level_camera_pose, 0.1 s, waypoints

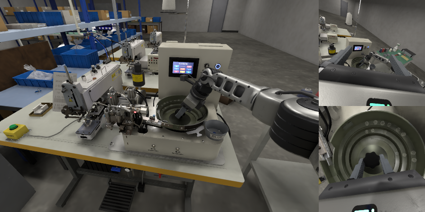R 97 375 511, -40 88 24, 51 0 86, 44. L -160 -64 231, 70 7 71, 71 -10 -69, 110. Camera 1262, 0 56 83, 100 0 0
R524594378460588524551500586044 L460484308570507571571490431110

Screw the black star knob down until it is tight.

R524594378465589530565500576034
